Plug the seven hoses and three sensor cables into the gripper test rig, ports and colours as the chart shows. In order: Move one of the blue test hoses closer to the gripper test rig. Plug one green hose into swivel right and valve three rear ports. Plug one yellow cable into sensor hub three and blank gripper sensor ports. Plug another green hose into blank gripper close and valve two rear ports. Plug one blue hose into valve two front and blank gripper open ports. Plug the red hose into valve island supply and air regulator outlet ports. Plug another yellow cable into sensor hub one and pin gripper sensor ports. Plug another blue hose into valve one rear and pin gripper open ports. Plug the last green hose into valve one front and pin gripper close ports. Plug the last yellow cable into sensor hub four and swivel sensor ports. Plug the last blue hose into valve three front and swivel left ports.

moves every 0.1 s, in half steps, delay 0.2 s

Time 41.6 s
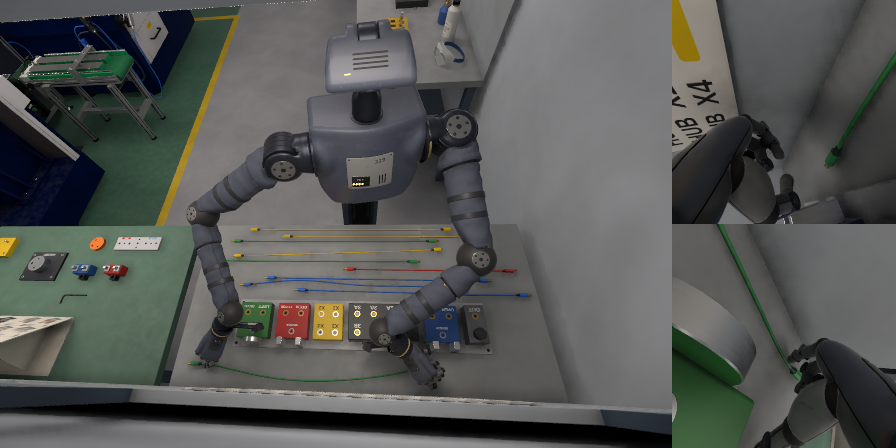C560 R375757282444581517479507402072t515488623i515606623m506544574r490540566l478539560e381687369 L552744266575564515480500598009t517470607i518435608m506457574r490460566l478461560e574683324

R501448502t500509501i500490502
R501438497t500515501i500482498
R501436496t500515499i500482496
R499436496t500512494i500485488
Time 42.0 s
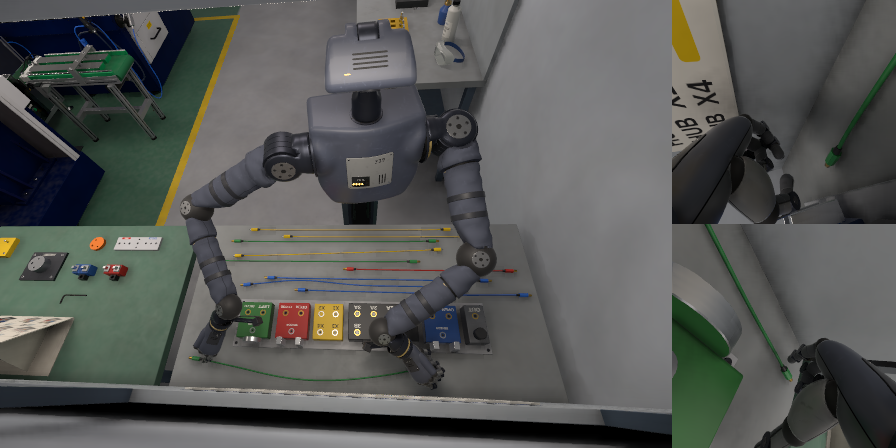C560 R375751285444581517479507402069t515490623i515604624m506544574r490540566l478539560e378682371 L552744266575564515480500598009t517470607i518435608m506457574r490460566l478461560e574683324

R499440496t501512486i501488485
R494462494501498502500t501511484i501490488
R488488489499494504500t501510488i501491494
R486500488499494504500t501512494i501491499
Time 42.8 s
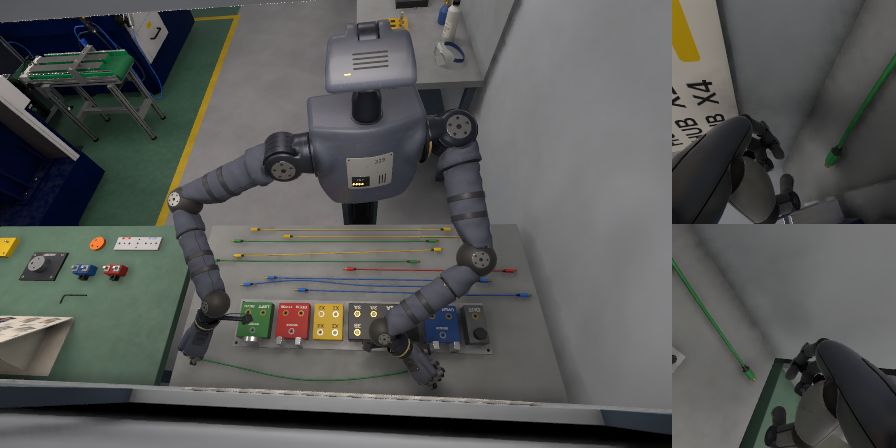C560 R372735282441580515483506402021t517521607i517570608m506544574r490540566l478539560e374673370 L552744266575564515480500598009t517470607i518435608m506457574r490460566l478461560e574683324

R486500488499494504500t500497500i500498500m501500500r500500501l501500500
R486502488497494505500t500501500m501500500r500500501
R488502489497494505500m500500501r500500501
R488502489500494506500t500504499i500496499m499500500r500500499
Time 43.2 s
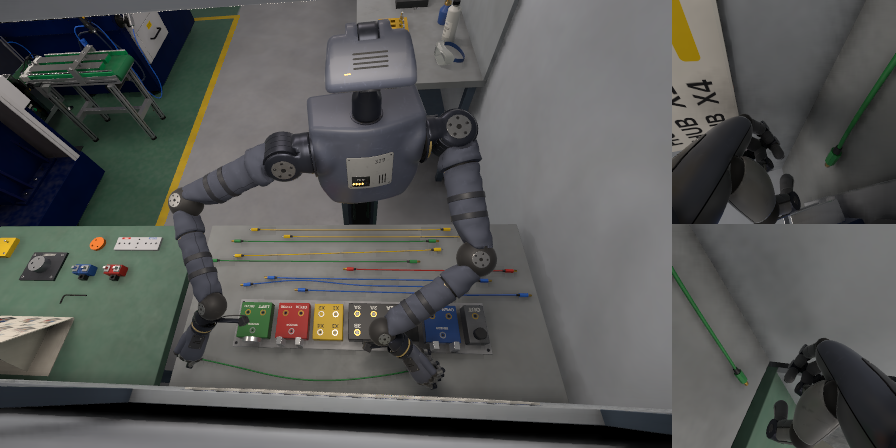C560 R369736279437577511488504401013t517526606i518564607m506543574r490540566l479539559e375673370 L552744266575564515480500598009t517470607i518435608m506457574r490460566l478461560e574683324

R488502489499494504500t501510496i502489495m499500497r500500497l500500498
R488502489497494505500t501502499i501497499m500500499r500500499l500500499
R486502488497494505500t500499501i499503501m500500501r500500501l500500501
R486502490499494504500l500500501
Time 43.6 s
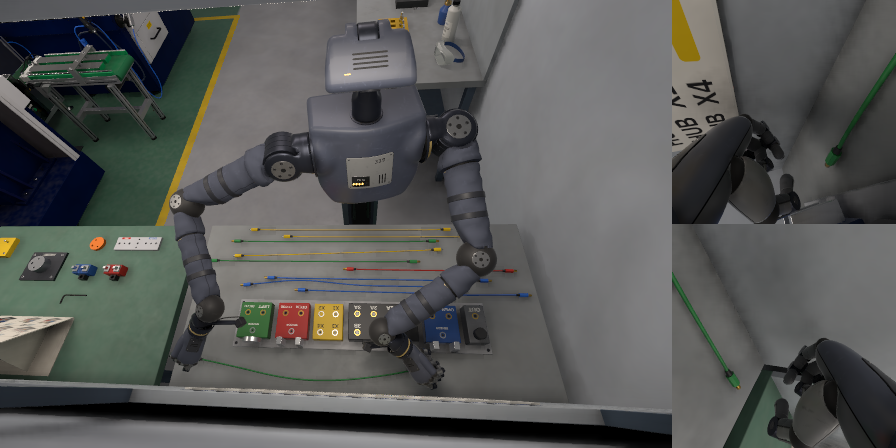C560 R366736276434575508492503400009t517529606i518563607m506543574r490540566l479539560e375674369 L552744266575564515480500598009t517470607i518435608m506457574r490460566l478461560e574683324

R488504489499494504500
R493510492499496504500
R496514495499496504500
R495516497499496504500
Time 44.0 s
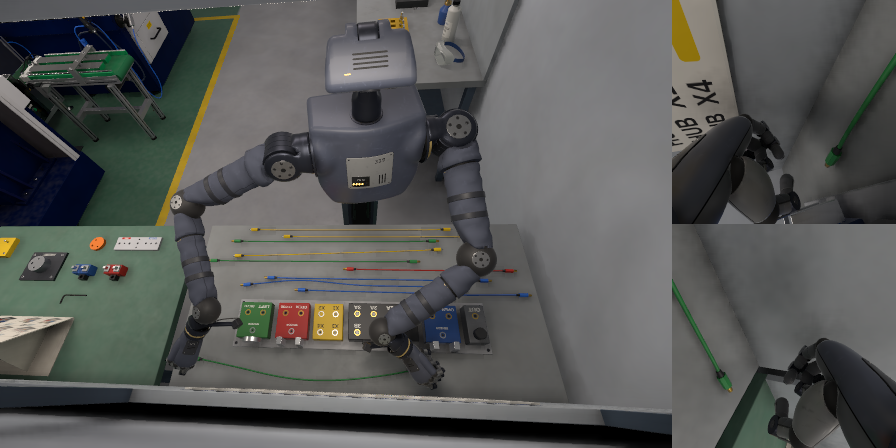C560 R363737273431572504497502400009t517530606i518564607m506543574r490540566l479539560e375675369 L552744266575564515480500598009t517470607i518435608m506457574r490460566l478461560e574683324

R497518499499494503500
R497518497497494503500
R495518497497496505500
R497518497499496504500
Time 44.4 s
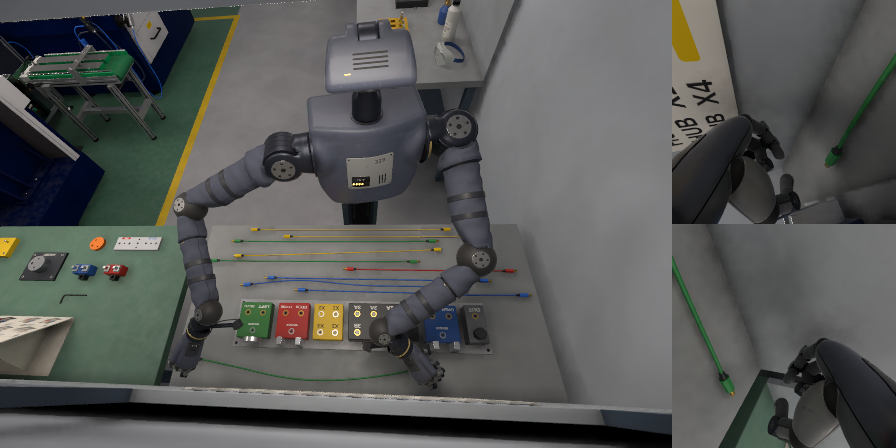C560 R362740272429570501500501400009t517530606i518564607m506543574r490540566l479539560e376677369 L552744266575564515480500598009t517470607i518435608m506457574r490460566l478461560e574683324

R497516497499496503500
hold
R501502502
hold
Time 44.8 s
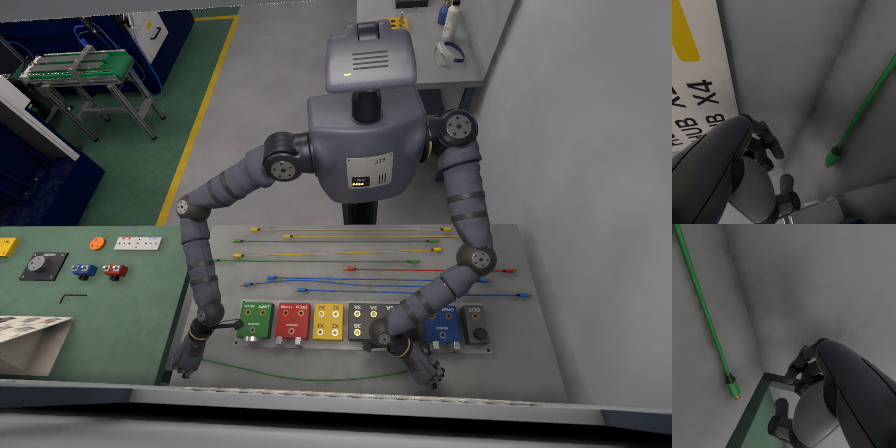C560 R361744271427568498503500400009t517530606i518564607m506543574r490540566l479539560e377680369 L552744266575564515480500598009t517470607i518435608m506457574r490460566l478461560e574683324

hold
R500514500501512502500 L498518501500502500500e494502500
R501528502501526502500 L496536501500506500500
R501534502500532500500 L496542501500506500500
